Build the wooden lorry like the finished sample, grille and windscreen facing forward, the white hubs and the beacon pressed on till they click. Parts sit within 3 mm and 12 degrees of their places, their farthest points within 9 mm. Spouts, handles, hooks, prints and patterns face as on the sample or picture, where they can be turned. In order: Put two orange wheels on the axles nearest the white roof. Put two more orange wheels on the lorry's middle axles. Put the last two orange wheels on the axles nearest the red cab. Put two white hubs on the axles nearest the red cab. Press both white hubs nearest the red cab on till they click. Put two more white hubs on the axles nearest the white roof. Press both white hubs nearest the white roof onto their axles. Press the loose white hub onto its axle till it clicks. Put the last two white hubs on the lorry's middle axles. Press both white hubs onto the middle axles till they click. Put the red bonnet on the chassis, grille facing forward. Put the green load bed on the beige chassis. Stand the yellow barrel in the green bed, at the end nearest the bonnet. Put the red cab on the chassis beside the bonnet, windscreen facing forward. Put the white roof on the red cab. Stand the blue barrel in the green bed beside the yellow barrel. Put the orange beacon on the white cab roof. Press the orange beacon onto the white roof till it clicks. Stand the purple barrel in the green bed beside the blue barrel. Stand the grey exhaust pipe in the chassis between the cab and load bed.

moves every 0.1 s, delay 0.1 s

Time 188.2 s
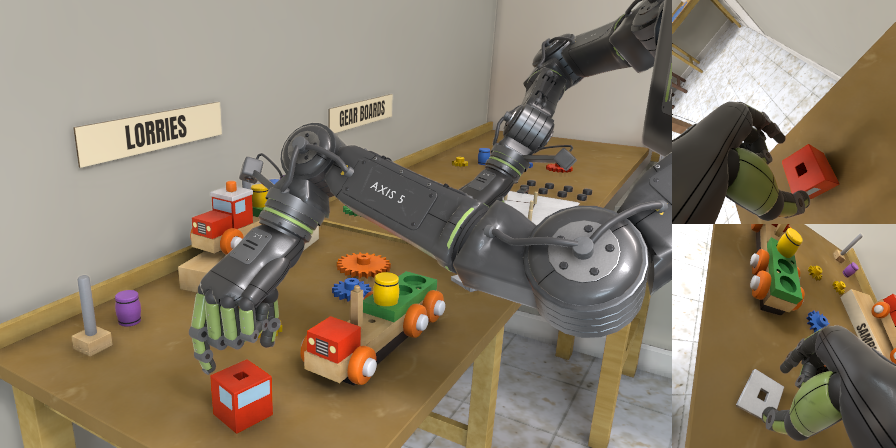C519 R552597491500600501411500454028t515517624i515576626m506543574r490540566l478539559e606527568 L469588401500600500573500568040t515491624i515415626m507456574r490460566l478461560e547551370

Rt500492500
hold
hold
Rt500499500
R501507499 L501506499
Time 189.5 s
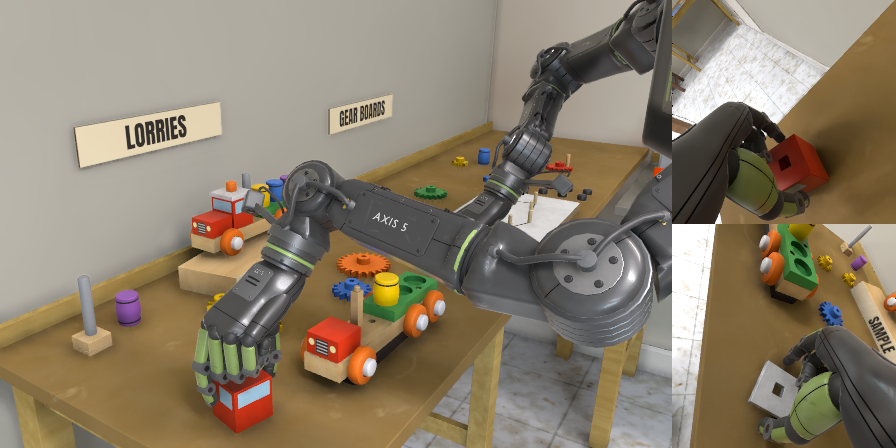C519 R552606491499600501412500453043t514507624i515587625m506543574r490540566l478539559e605531566 L469598401500600500574500568040t515491624i515415626m507456574r490460566l478461560e550554372

Rt501504500i500495500 Lt500495500i500505500
hold
Li500505500
Rt500504500i500495500 Lt500496500i500505500
Rt500505500i500495500 Li500505500
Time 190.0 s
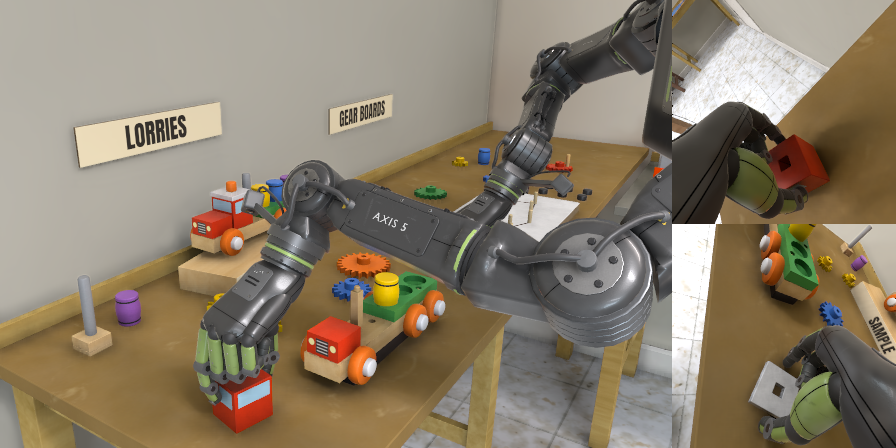C519 R552606491499600501412500453041t515508624i515584625m506543574r490540566l478539559e605531566 L469598401500600500574500568032t515486624i515421626m507456574r490460566l478461560e549554372

Rt501500500 Lt500497500i500505500
R501501500i501495500 Lt500499500i500503500
Ri501495500 Lt500494499i501507499m500500499r500499499l500499499
Lt500489498i501510498m500500497r500500497l501500497
Rt500503500i500497500 Lt500488498i501511498l501499497
Rt500508500i500493500m500500498r500501499l501500499 Lt501487498i501512498m500500497r500500497
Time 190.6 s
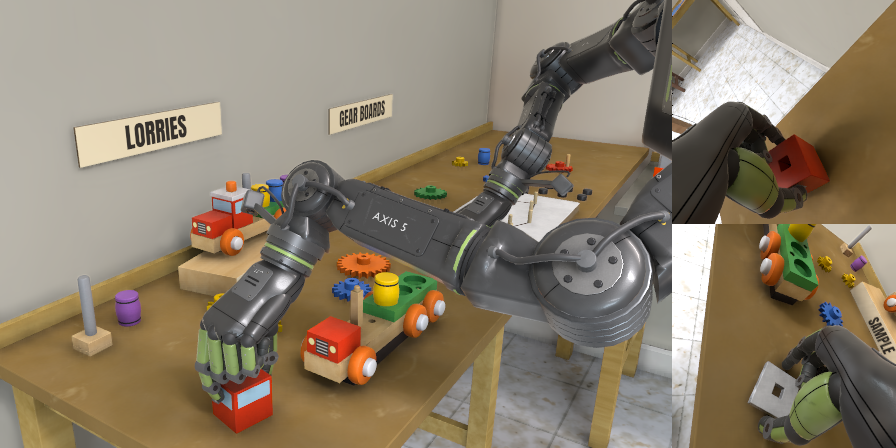C519 R551606491499600501412499453040t515508624i515581625m506543574r490540566l478539559e605531566 L469598401500600500574500568029t515485624i515424625m507456572r490460564l479461558e550554372

Rt501513500i501489499m500500497r500500497l501500497 Lm500500497r500500497l501499498
R502498500t501513499i502488499m500500497 L501494500t501488499m500500497l500500498
R501494500t501513499i501489499m500500497r500500497l501500497 L501486500m500500497r500500497l500500498
R499487499i501489499m500500497r500500497l501501498 L502476500500505501500
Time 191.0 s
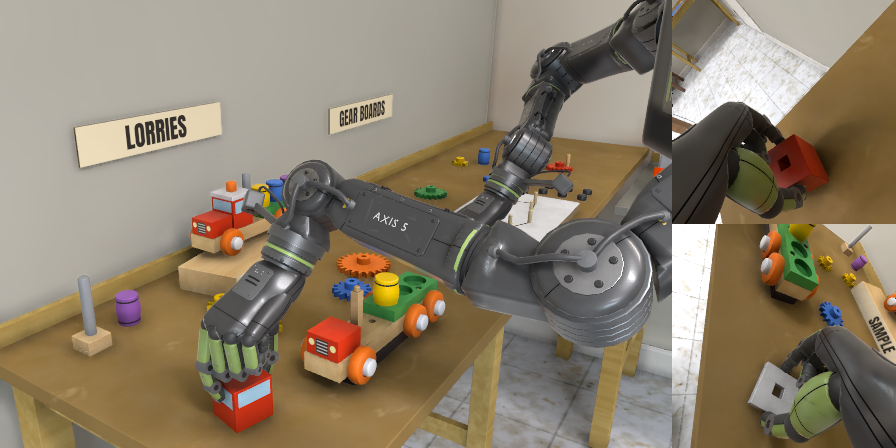C519 R552606491499600501412500453031t515513624i516576625m506543571r490540563l479539556e605530567 L469597401500600500573500568029t515484624i515424625m507456568r490460561l479460555e549554371

R499481498500498500500t500512499m500500497r500500497l501501498 L504468501500515501500m500500497r500499497l500499498
R495477494500496500500i501488498m500500497r500500497l500500498 L508463504500522500500
R487474488501495500500m500500497r500500497l500500498 L513461509500526500500m500500497r500499498l500499498
R479475483501494500500 L518463514500528500500e500490477
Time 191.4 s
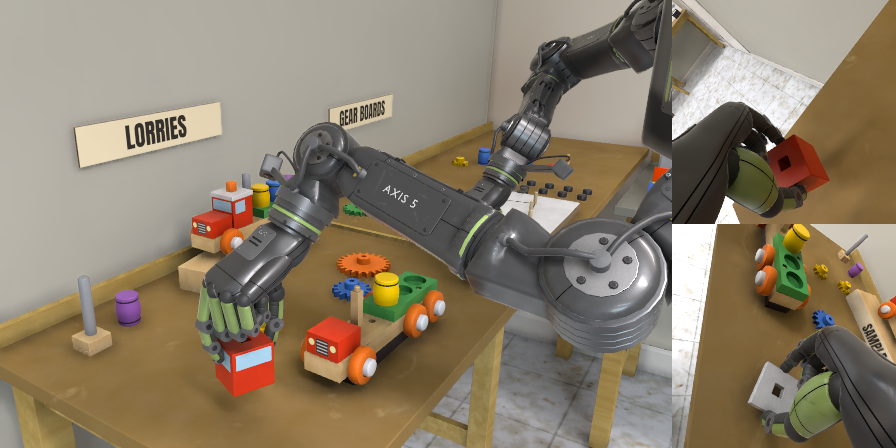C519 R550598489499600501413500450031t515514625i515576625m506543567r490540560l479540554e602527567 L472583403499600499588501548029t515484624i515424625m507456565r490459558l478459553e550551363

R474478480500493500500i501489498m500500497r500501498l500501498 L522466518501529499500
R472481479500492500500 L525470520500528499500m500499499r500499499l500499499
R472482477500492500500 L527473522500528500500
R472484477500493500500m500501499r499501499l500501499 L530476524500528500500
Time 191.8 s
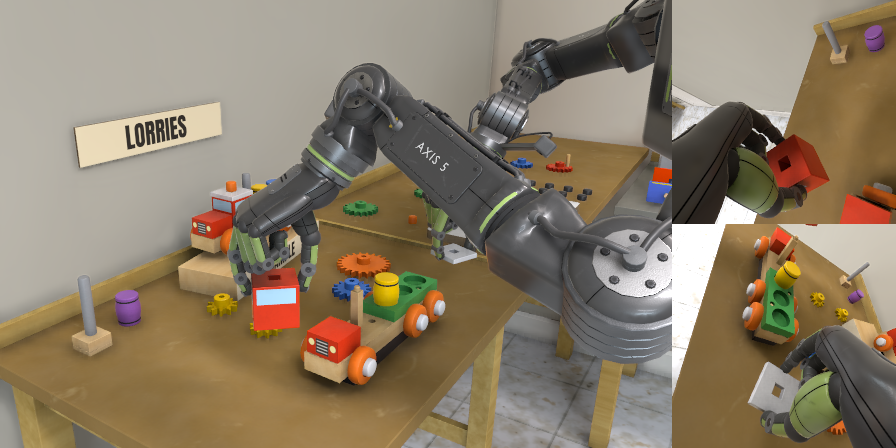C519 R538589481500600501419500441031t515513625i515575625m506544564r491541557l479540551e589529562 L481569411500600499600501507029t515484624i515424625m507455563r490458556l478458551e550548356

R473487478500493501500e468498484 L531479525500528499500
R480491484500495501500 L532484526501528499500
R491495492t501512498m500501499r500502499l500501500 L533490527501528500500
R499498498 L529502523500525500500
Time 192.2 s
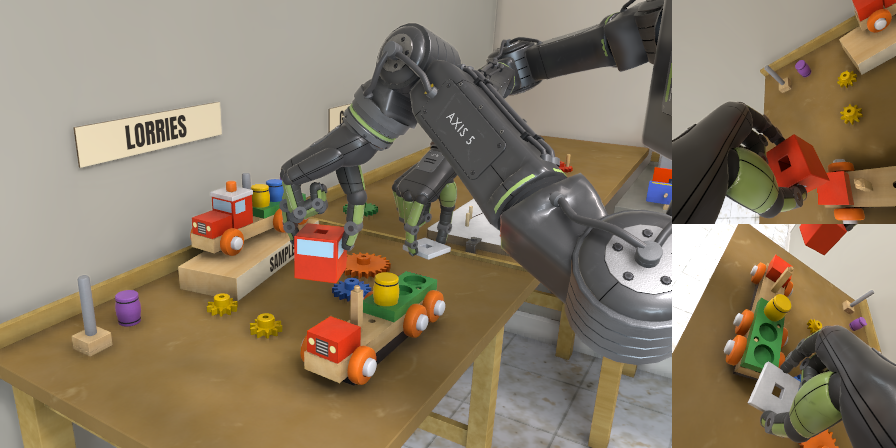C519 R527584473499600501425500434032t515513625i515575625m506544563r490541557l478541551e579528557 L494562422499600499594500465030t515484624i515424625m507455563r490458556l478458551e550547354

L521518516500519499500
L511521508501511499500
L504511502501505500500
L501502499500501500500
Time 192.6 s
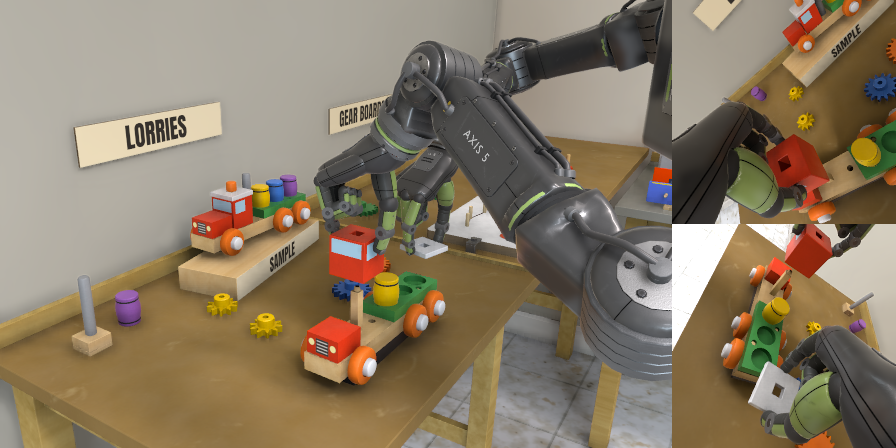C519 R528584473499600501425500434032t515514624i515575625m506545562r490543556l478542551e579528557 L502568429500600499582500443030t515484624i515424625m507455563r490458556l478458551e553550352

hold
hold
hold
hold
R501500500 L500498500
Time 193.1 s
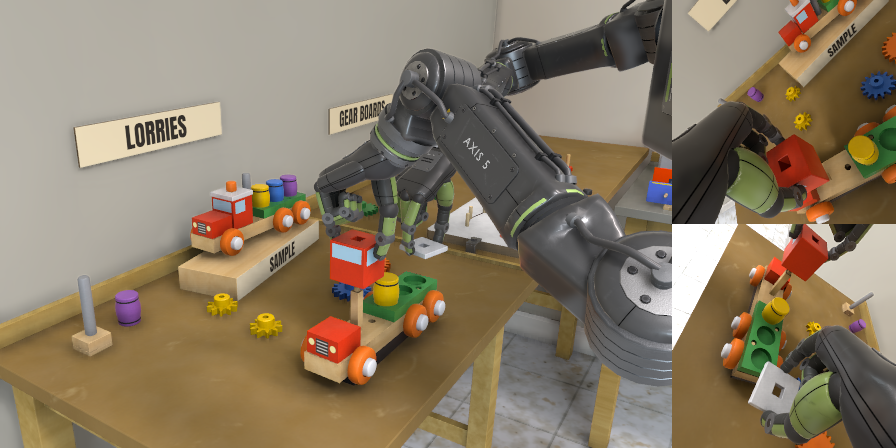C519 R527584473499600501425500434032t515514624i515575625m506545562r490543556l478542551e579528557 L502568428500600499582500443030t515484624i515424625m507455563r490458556l478458551e553550352

hold
R501499500
L501499500
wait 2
L501503500
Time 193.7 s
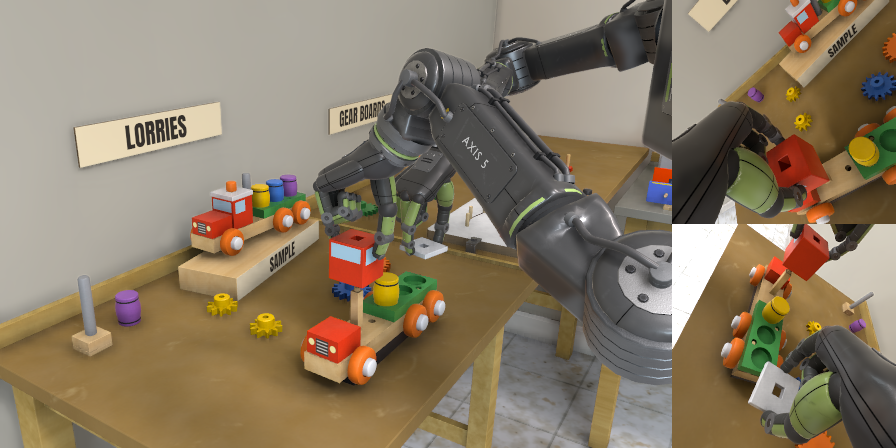C519 R527584473499600501425500434032t515514624i515575625m506545562r490543556l478542551e580528557 L502568429500600499582500443030t515484624i515424625m507455563r490458556l478458551e553550353

L501507500500500499500
L501509500
L501508499
L501505499
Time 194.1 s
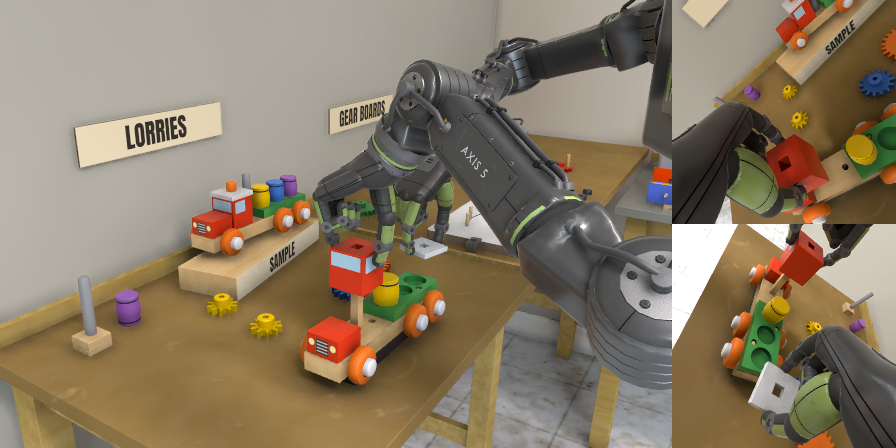C519 R527584473499600501425500434032t515514624i515575625m506545562r490543556l478542551e580528557 L502572429501600499582499443030t515484624i515424625m507455563r490458556l478458551e554552353

L501503499
L502502500
L501502500
L501501500
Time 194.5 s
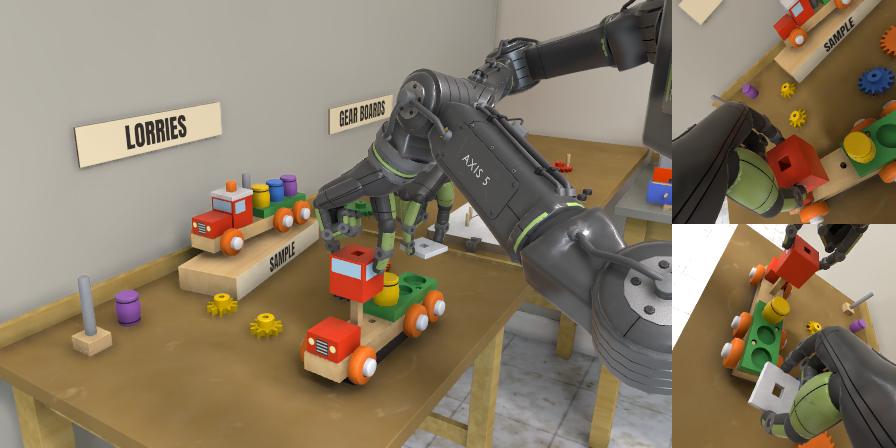C519 R527584473499600501425500434032t515514624i515575625m506545562r490543556l478542551e579528557 L502574429501600499582499443030t515484624i515424625m507455563r490458556l478458551e555552353

hold
hold
hold
L501507499
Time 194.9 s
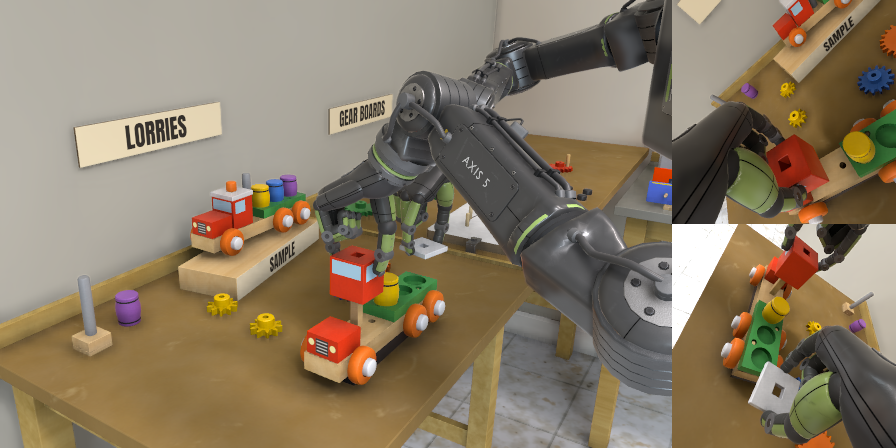C519 R527584473499600501425500434032t515514624i515575625m506545562r490543556l478542551e579528557 L502574429501600499582499443030t515484624i515424625m507455563r490458556l478458551e555552353

L501516499
L501520499
L501519500
L501519500
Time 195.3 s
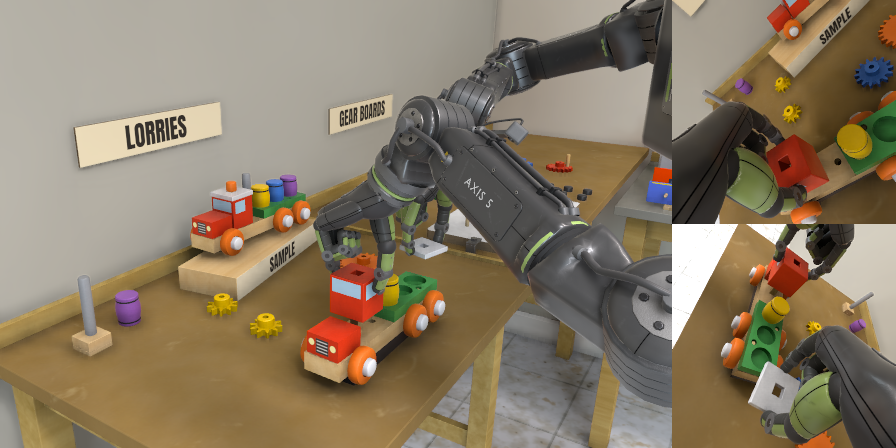C519 R527584473499600501425500434032t515514624i515575625m506545562r490543556l478542551e579528557 L502582429501600499582499443030t515484624i515424625m507455563r490458556l478458551e558555352

L501518500
L501511500
L501505500
Rt502512499
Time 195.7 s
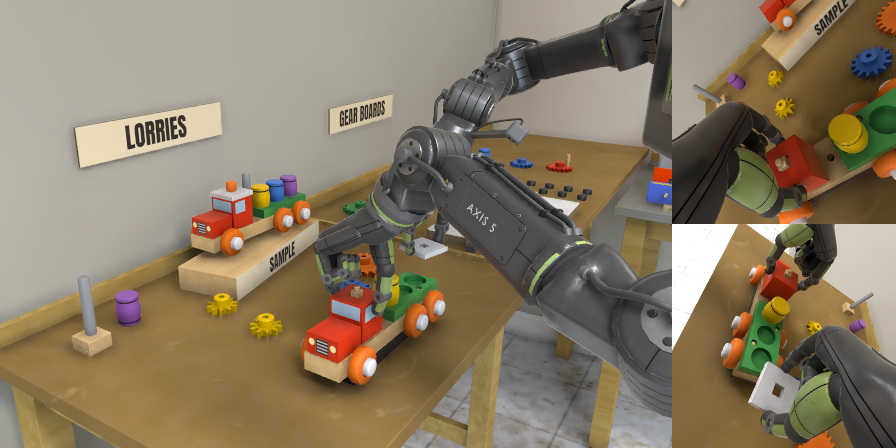C519 R527584473499600501425500434032t515514624i515575625m506545562r490543556l478542551e579528557 L502588429501600499582499443030t515485624i515424625m507455563r490458556l478458551e560558352

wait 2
Lt501494499i501506499
Lt500499500i500500501
Lt500502500i500498500
Lt500504500i500496500
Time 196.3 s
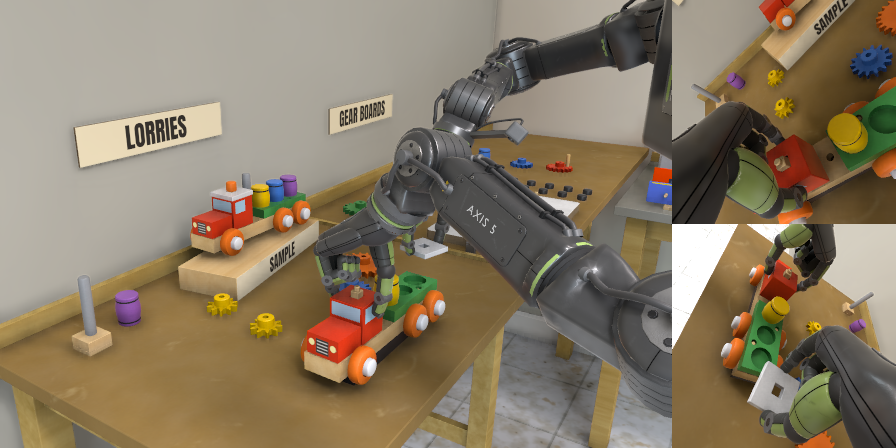C519 R527584473499600501425500434032t516513624i515575625m506545562r490543556l478542551e579528557 L502588429501600499582499443032t515486624i515423626m507455563r490458556l478458551e560558352

Lt500504500i500496500
Li500496500m500500501
L501499499t500501500m500501505r500501502l500500503
Lm500501506r500502506l501502505
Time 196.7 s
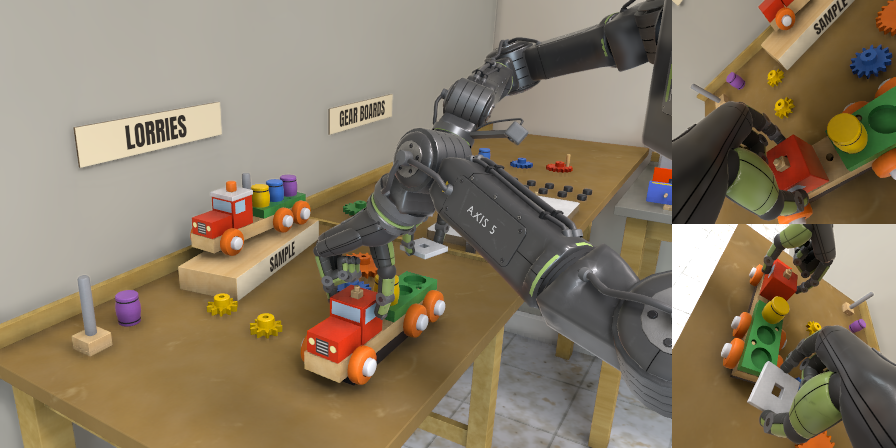C519 R527584473499600501425500434032t516513624i515575625m506545562r490543556l478542551e579528557 L502588429501600499582499443038t515490624i515418626m507455564r490458557l478458552e560558352

R496495491500498500500 L501494499m500500506r500501505l501503506
R486487474500496499500 L501486499m500500506l500501503
R477481461500494499500t499512499 L501476494500498500500t500499500m500501505r500500502l500500502e492489495
R473479455500493500500 L501467485501495500500r500500502l500500502
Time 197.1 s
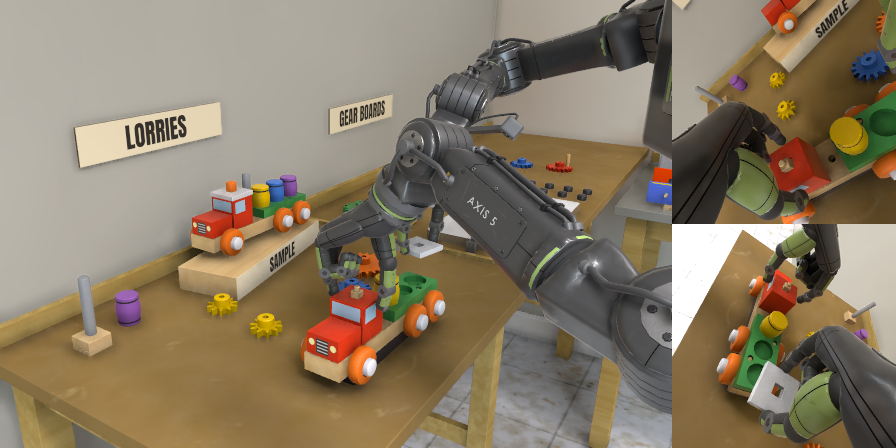C519 R522580463500600501428501430032t516513624i515575625m506545562r490543556l478542551e570528549 L502582428501600499583499444037t515489624i515418625m507456572r490460562l478460557e558555351

R472479453500493500500 L504465470501493500500
R473479453500493500500 L507470456500492500500m500500501r500500502
R473482453499493501500e467489457 L509477448500491500500r500500502l501500501
R472485453499493501500e471491454 L510483446500490500500r500500502
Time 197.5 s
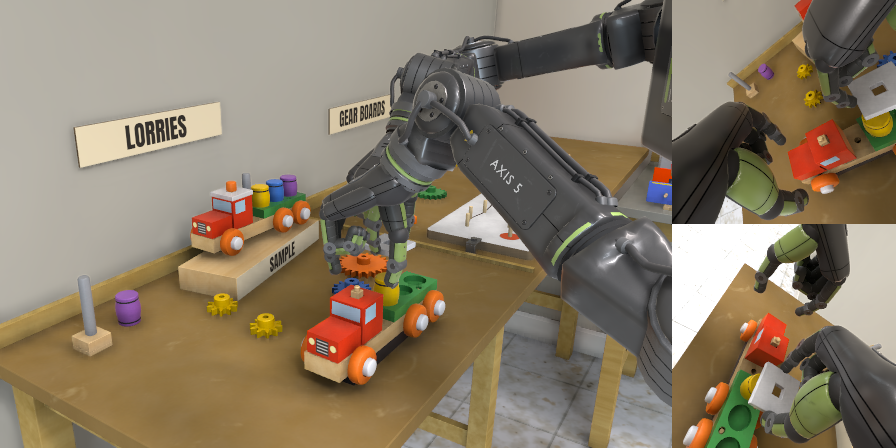C519 R509572442500600500437501423032t515513624i515575625m506545562r490543556l478542551e554525531 L504570411501600500589500454036t515489624i515418625m507457574r490460565l479460559e562549339

R476497460500494500500e479499458 L508489458499492500500l500501501
R484515472500495500500e489508469 L504495481
R491521486
R497511497499499501500
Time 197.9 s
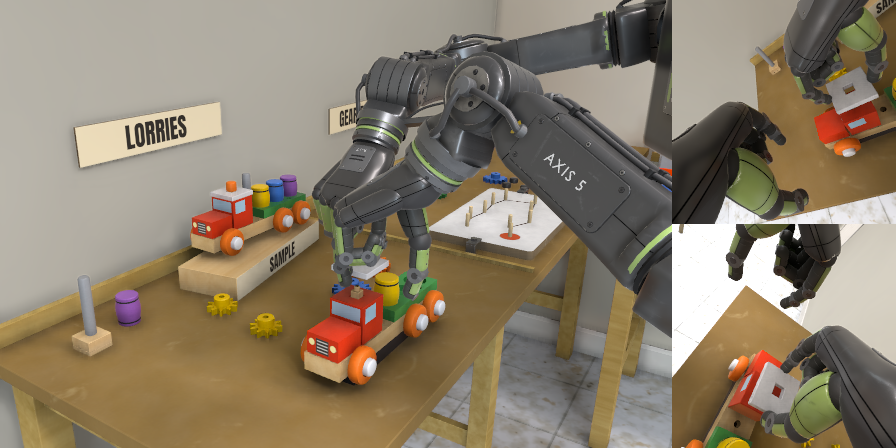C519 R502574429501600501442502418032t515513624i515575625m506545562r490543556l478542551e548525518 L506567399501600500592499461036t515489624i515418625m507457574r490460566l478461560e567546331

hold
R502499502
hold
Rt502512499
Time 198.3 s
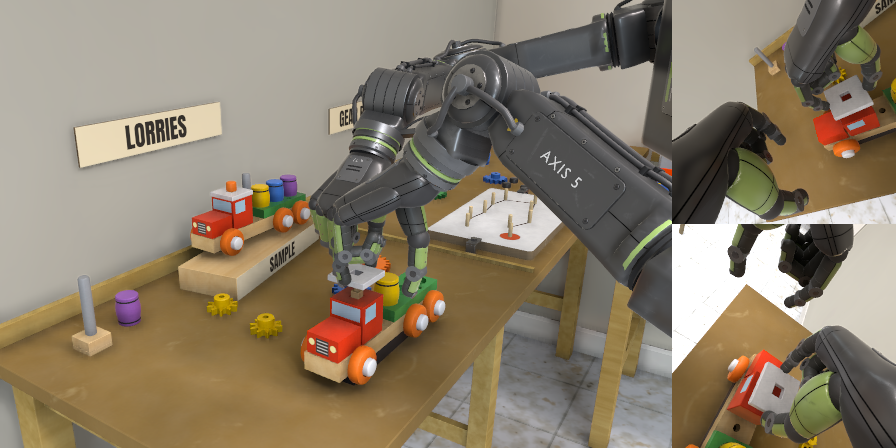C519 R501576429500600500443500418032t515513624i515575625m506545562r490543556l478542551e548527517 L506567400501600499592499461036t515489624i515418625m507457574r490460566l478461560e567546331

hold
hold
R501499502
hold
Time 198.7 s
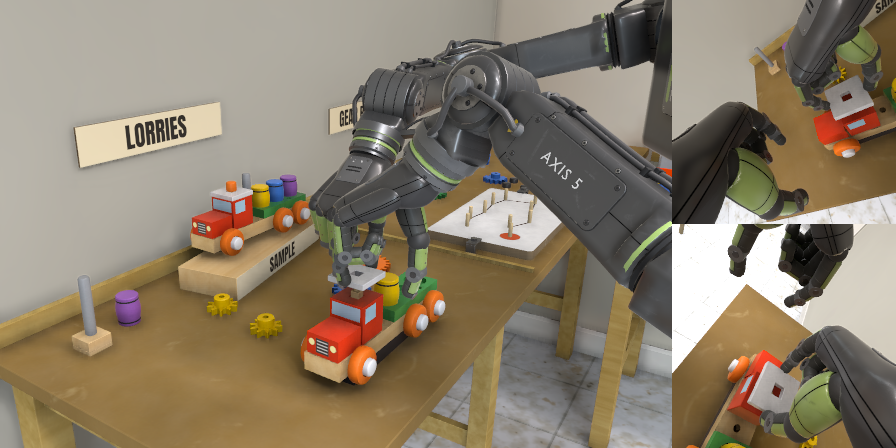C519 R501576429500600500443500418032t516513624i515575625m506545562r490543556l478542551e548527517 L506567400501600499592499461036t515489624i515418625m507457574r490460566l478461560e567546331

hold
hold
R501502501
R501506500501499500500
R501508500
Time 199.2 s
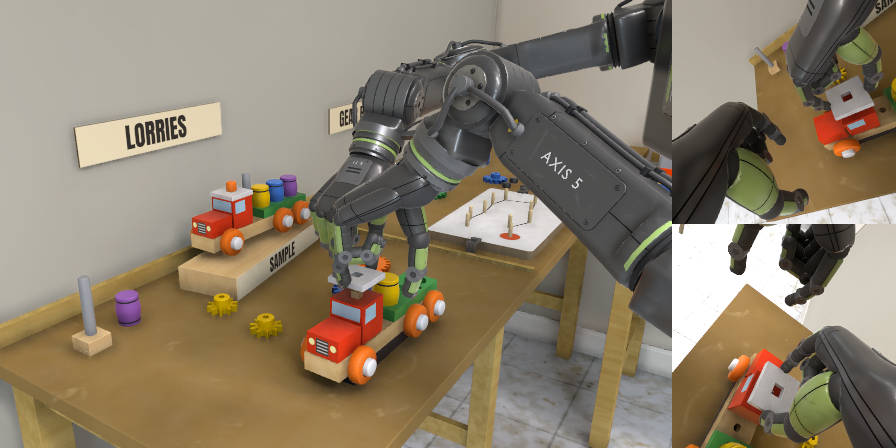C519 R501578429500600501443501418032t516513624i515575625m506545562r490543556l478542551e548528517 L506567400501600499592499461036t515489624i515418625m507457574r490460566l478461560e567546331

R501507501
R501505501
R501503501
R501504501t499512498
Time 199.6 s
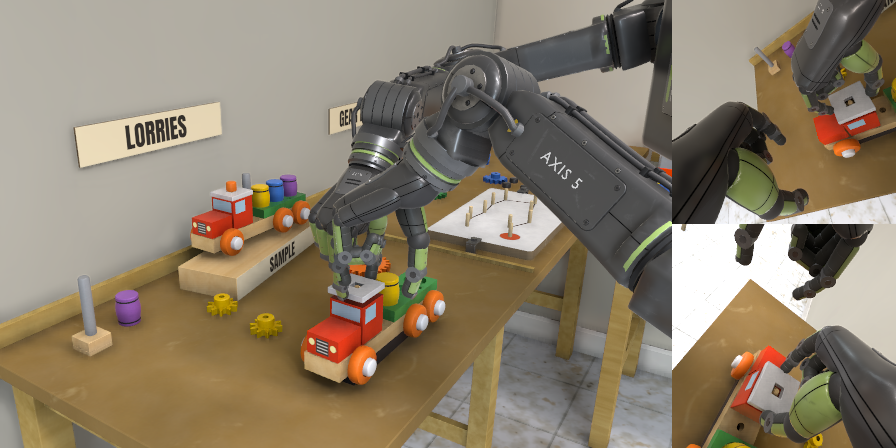C519 R501580429500600501443501418032t516513624i515575625m506545562r490543556l478542551e548529516 L506567400501600499592499461036t515489624i515418625m507457574r490460566l478461560e567546331

R501505501
R502504501
hold
hold
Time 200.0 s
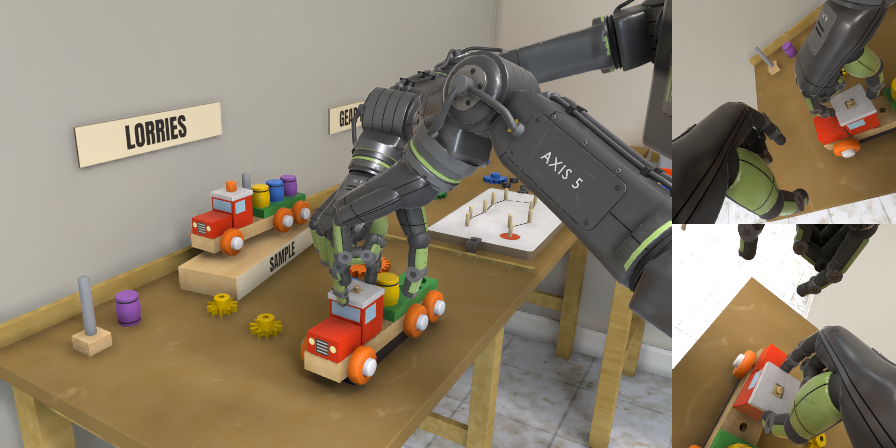C519 R501582429500600501443501418033t515513624i515576625m506545562r490543556l478542551e549530516 L506567400501600499592499461036t515489624i515418625m507457574r490460566l478461560e567546331

Rt501509500i501492499
Rt500503500i500497500
Rt500499500i500501500
Rt500497500i500503500
Rt500495500i500505500
Ri500507500m500499505r500498504l500498503
Rt500499500i500505500m500498507r500499504l500499503
Rt500501500i500502500m500499508r500498507l501498505
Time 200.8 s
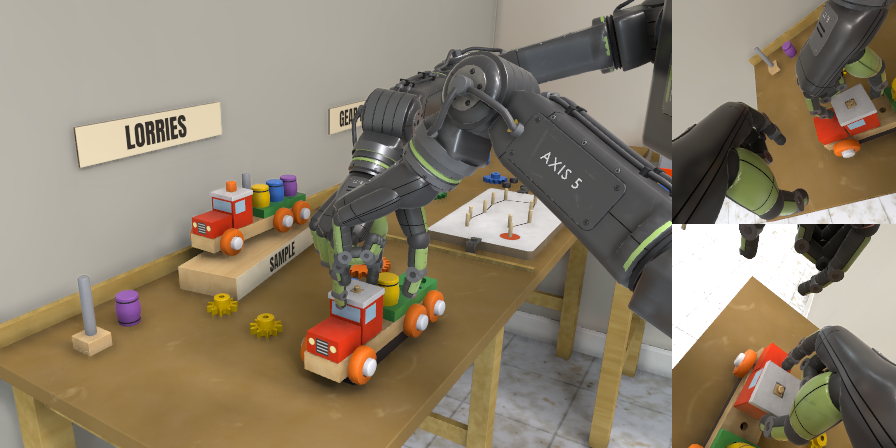C519 R501582429500600501443501418040t515508624i515583625m506544565r490542558l478541552e549530516 L506567400501600499592499461036t515489624i515418625m507457574r490460566l478461560e567546331

R501497501m500500506l500499503
R501490501m500500505r500500503
R500482502500501500500r500500502l500500502
R497475512500506500500r500500502
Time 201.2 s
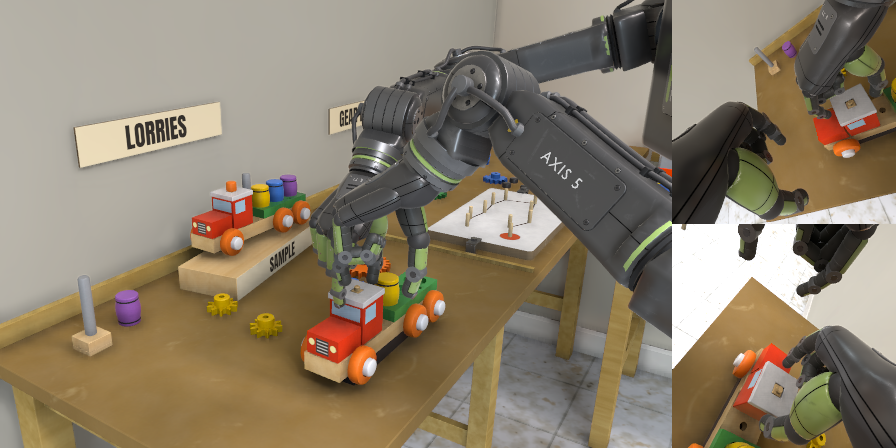C519 R501580429500600501443501418039t515510624i515584625m506543573r490541564l478540556e548529517 L506567400501600500592499461036t515489624i515418625m507457574r490460566l478461560e567546331

R494473524500511500500
R489480539500516500500r500500501l501500502
R486490551500519500500e512491531
R484496556500520500500
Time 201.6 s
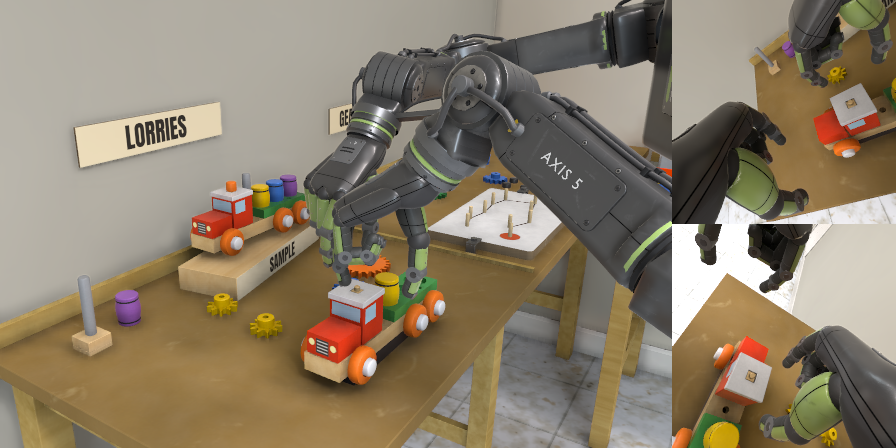C519 R497571442501600501429501430039t515510624i515584625m506543574r490541565l479540559e551524527 L506567400501600500592499461036t515489624i515418625m507457574r490460566l478461560e567546331

R484498555500520500500l500499501
R484501554500520500500
R484502554500520500500
R484503554500520500500
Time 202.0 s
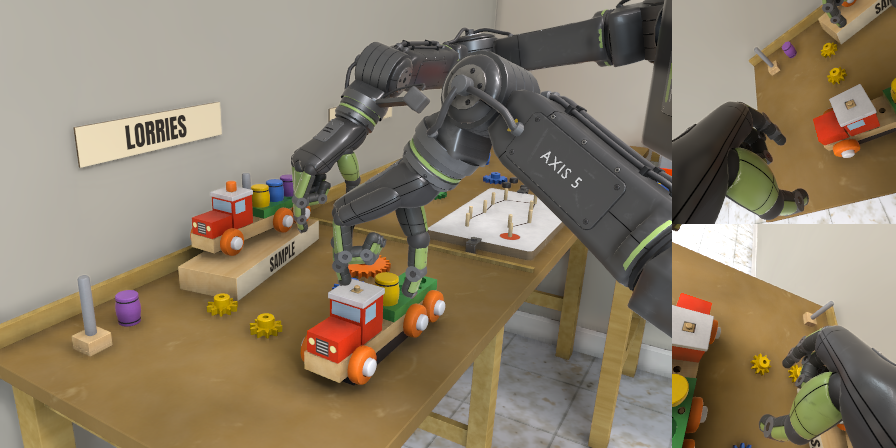C519 R489571466501600500411501455039t515510624i515584625m506543574r490540566l479539560e558524539 L506567400501600499592499461036t515489624i515418625m507457574r490460566l478461560e567546331

R486503549500519500500e511497515 L501499500
R493502530500511500500
R498500510501503501500
hold
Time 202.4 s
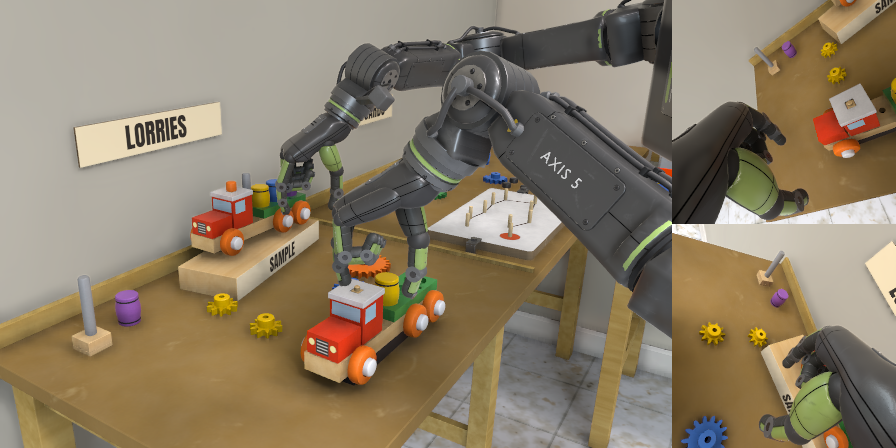C519 R484572483501600500403501475039t515510624i515584625m506543574r490540566l479539560e562523543 L506567400501600499592499461036t515489624i515418625m507457574r490460566l478461560e567546331

hold
R501498499500500500500
hold
B500498497
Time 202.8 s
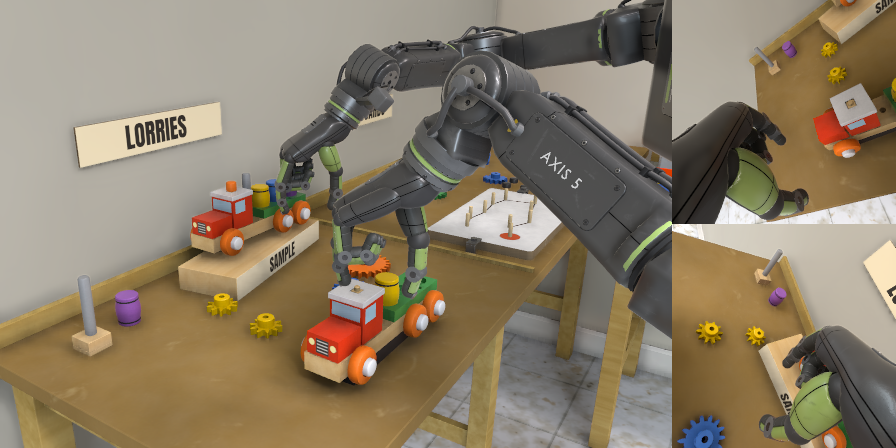C519 R484572482500600500403501475039t515510624i515584625m506543574r490540566l479539560e562523543 L506567400501600499592499461036t515489624i515418625m507457574r490460566l478461560e567546331

B501493490
B503486479
R501500503 B505477468
B506470457
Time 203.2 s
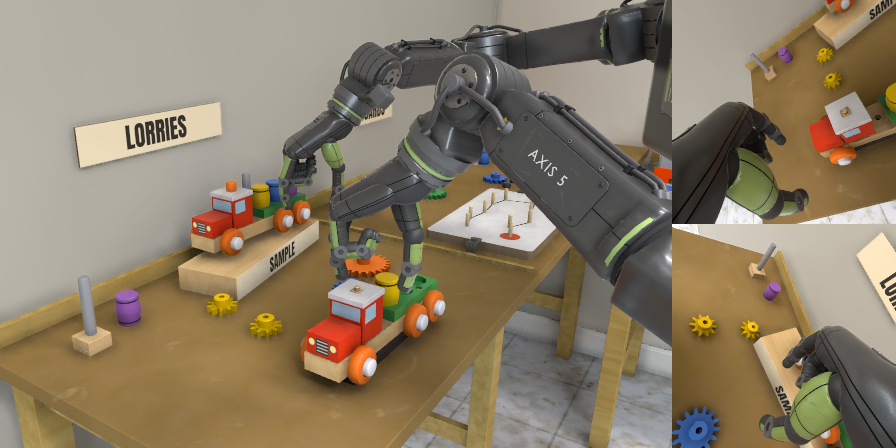C519 R486572492500600501402501479039t515510624i515584625m506543574r490540566l479539560e567523553 L504567409501600500590499457036t515489624i515418625m507457574r490460566l478461560e560546341

B506463448
B507458440
B508453434
B508450428
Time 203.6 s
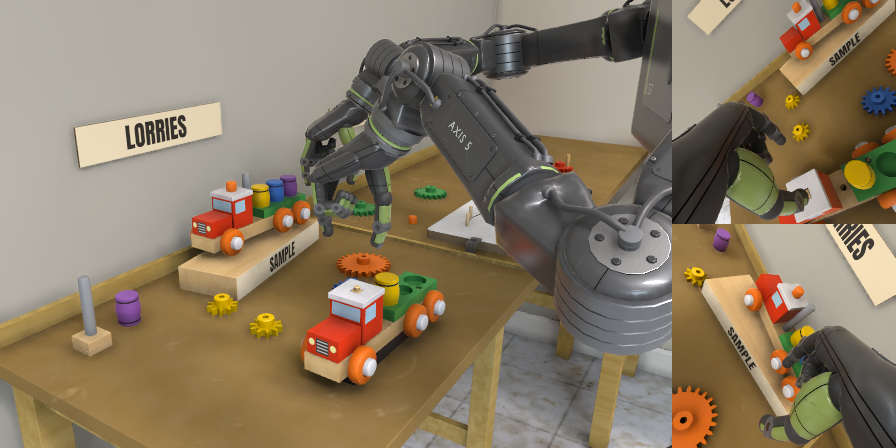C519 R496572533501600500400501496039t515510624i515584625m506543574r490540566l479539560e588523580 L500567447501600499582499442036t515489624i515418625m507457574r490460566l478461560e543546372

B508447425
B508446423
B508446422
B508447423
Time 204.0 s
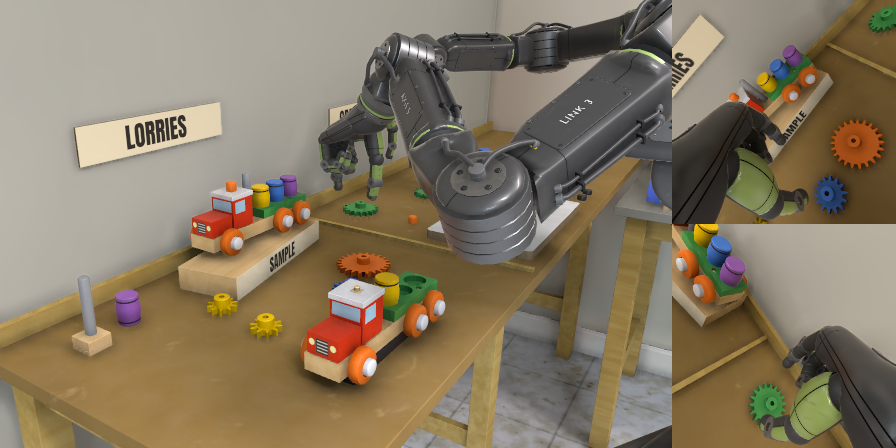C519 R520572584501600500402501519039t515510624i515584625m506543574r490540566l479539560e622523608 L505567500501600499566499425036t515489624i515418625m507457574r490460566l478461560e529546417

B508449427
B507452432
B507456438
L500499498501500500500 B506462445
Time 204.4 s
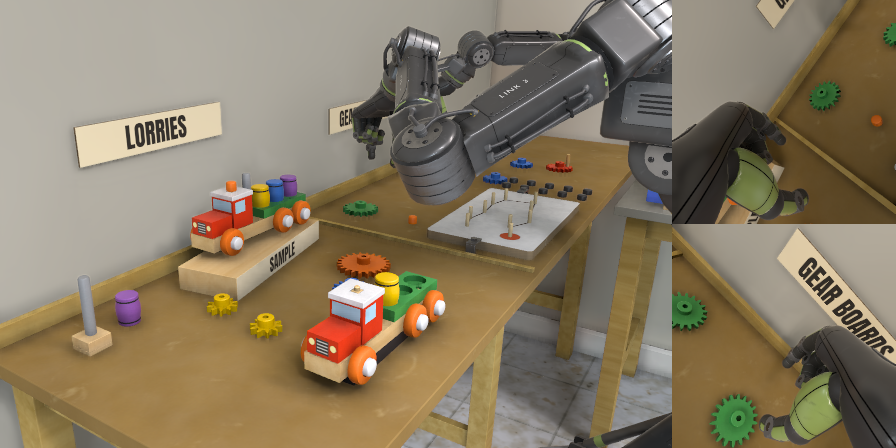C519 R555572626501600500408501540039t515510624i515584625m506543574r490540566l479539560e657523627 L522567547500600499548499412036t515489624i515418625m507457574r490460566l478461560e527546459

B506468454
B505475464
B504482474
B502490485
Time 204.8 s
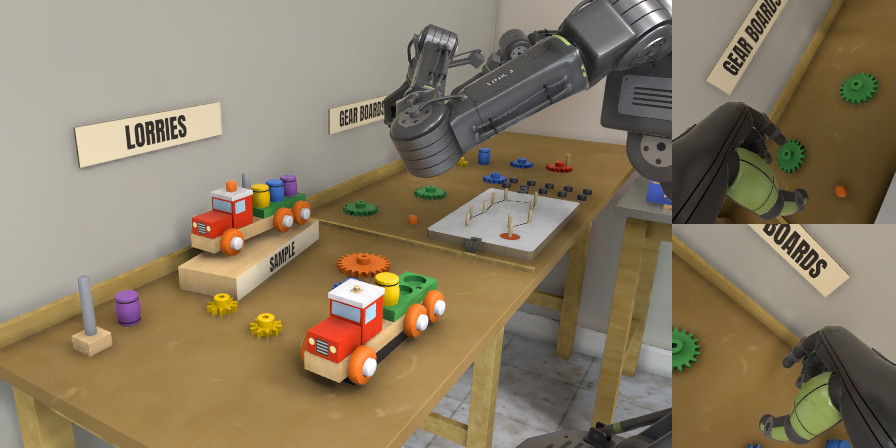C519 R579572647500600500414500552039t515510624i515584625m506543574r490540566l479539560e678523634 L536567573500600499536499407036t515489624i515418625m507457574r490460566l478461560e529546482

hold
hold
R507502517500507500500t500503500i500496500 L498511490500497500500t500497500i500504500 B500500500
R516506538500515500500t500505500i500495500 L497524485500493500500t500488500i500512500
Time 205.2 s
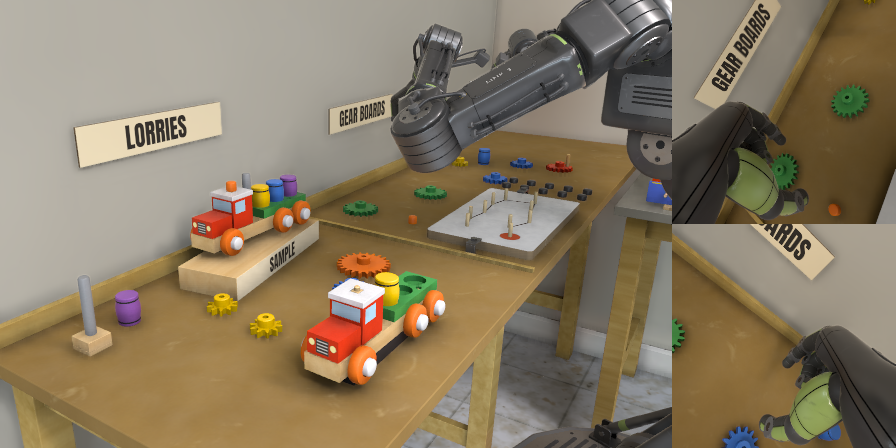C519 R582572649500600500416500554039t515510624i515583625m506543574r490540566l479539560e680523634 L537568575500600500535500406036t515489624i515418625m507457574r490460566l478461560e530547482

R522509549500519500500 L498531483500491500500
R523510550500520500500t500502500 L498533482500491500500t500497500i501503500
R522511550501520500500t501506500i501494500m500500499r500500499l500501498 L498535482500491500500t500493499i501507499m500500498r500500498l501499498
R521512549501520500500t500501500i500498500m499500500r500500501l501500500e494501500 L497536485500491501500t500501500i500502500m499500500r499500500l501500500
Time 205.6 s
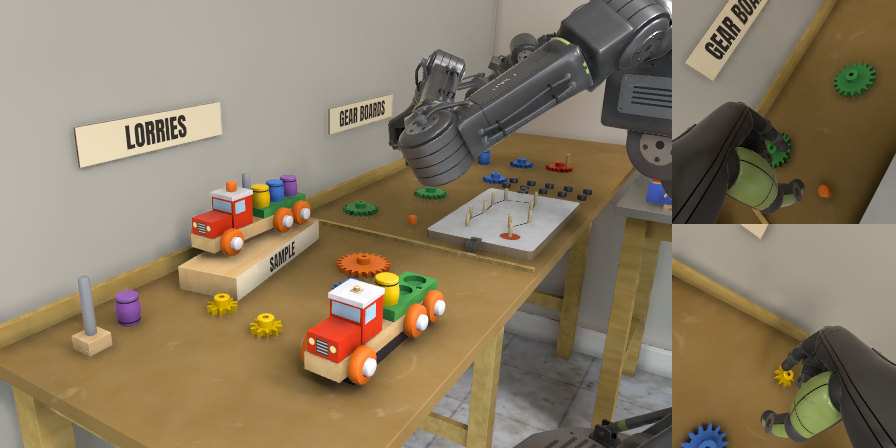C519 R591577671501600499435501576032t515514624i515579625m506543574r490540566l479539560e682525634 L536582568501600499547499412022t515479624i515428626m507457574r490460566l478461560e534550472

R520515548501520500500t501506499i501494499m500500499r500500499l500500499 L498533490500493501500t500497499i500506499m500500499l500500499
R519518546501519500500t500499500i500503500m500500501r500500501l500500501 L500527495500495500500t500502500i500499500m500500501r500500501l500500501
R515525535501517500500 L501516498t500496499i500503499l500499500
R510528524501513500500 L500505499500499500500t501492499i501507499m500500498r500500498l500499498
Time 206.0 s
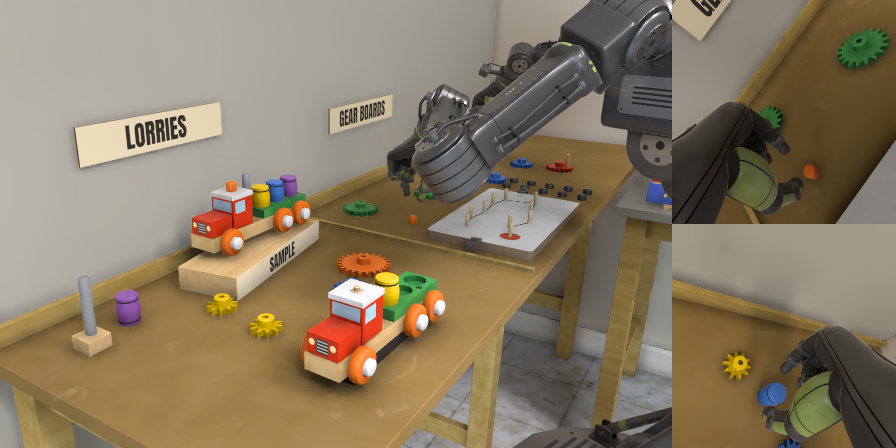C519 R600584691501600499460501592027t515518624i515576625m506543574r490540566l478539559e677527633 L536595564500600499555499416018t515477624i516432625m506457574r490460566l479461559e537554468

R505518511501507500500 L501499499t501489498i501510498m500500497r500500497l501500497
Rt500499500 Lt500502501i499496501m500500501r500500501l500501501
Ll500500502
Ll500500502
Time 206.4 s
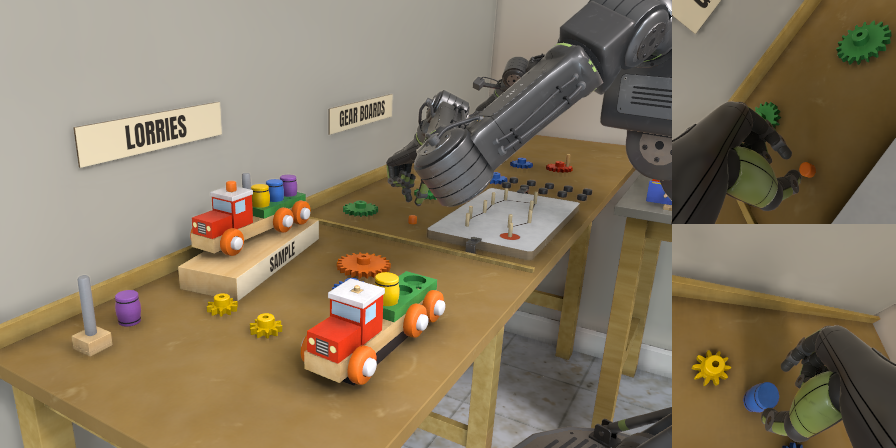C519 R602591696501600500468500595030t515516624i515578625m506543574r490540566l478539560e674529632 L536596564500600499555499417010t516472623i516435625m506457573r490460565l479461558e538554468

hold
Li500499500
hold
R500498499 L501499501
R500498499
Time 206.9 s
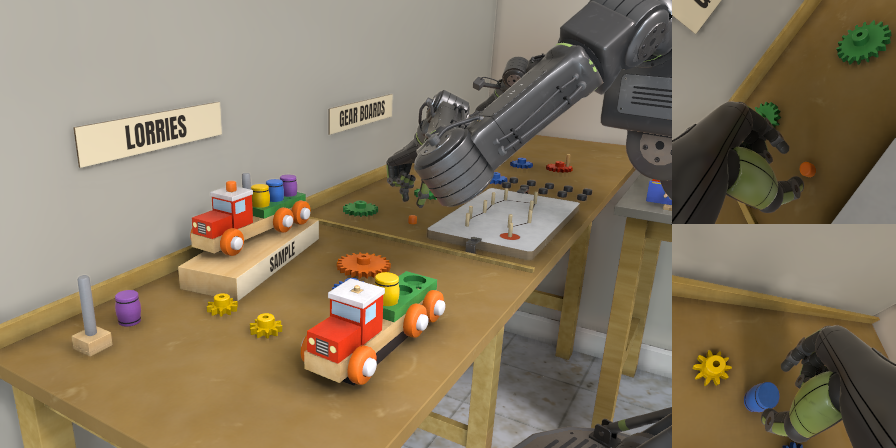C519 R602591696501600500468500595030t515516624i515578625m506543574r490540566l478539560e674529632 L536596564500600499555499417017t515476624i515431625m506457574r490460566l479461560e537554468

hold
L500499499
hold
R501506499 L501506499
R502519498 L502519499
R502525497500501500500 L502525500
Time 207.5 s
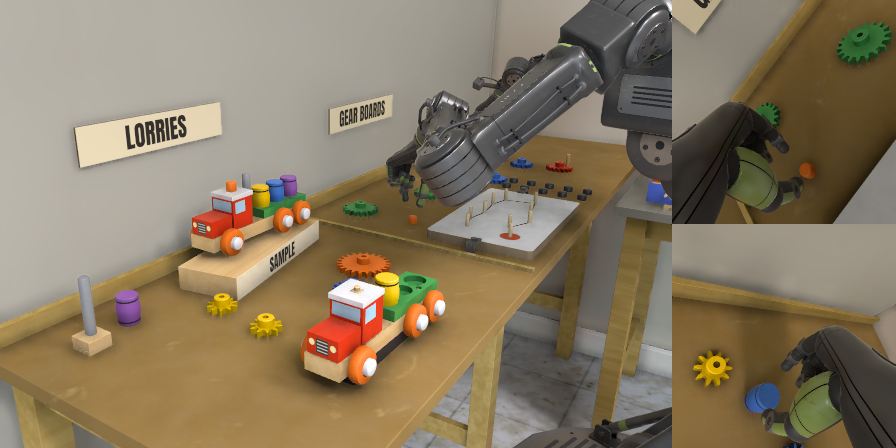C519 R602593696501600500468500595030t515516624i515578625m506543574r490540566l478539560e673531632 L536598565500600500555499417017t515476624i515431625m506457574r490460566l479461560e539556468

R501520498 L501520500
R500511499 L501511499
hold
L500500499
